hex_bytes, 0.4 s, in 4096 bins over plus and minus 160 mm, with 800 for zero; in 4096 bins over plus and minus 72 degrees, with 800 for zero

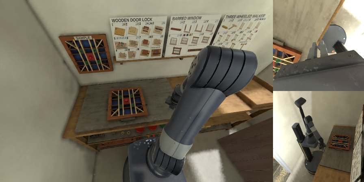R 263 620 363, 0 100 1, 80 0 -60, 12. Base. Head -8 48. Camera 769, 0 74 67, 100 0 0

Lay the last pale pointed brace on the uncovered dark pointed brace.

done
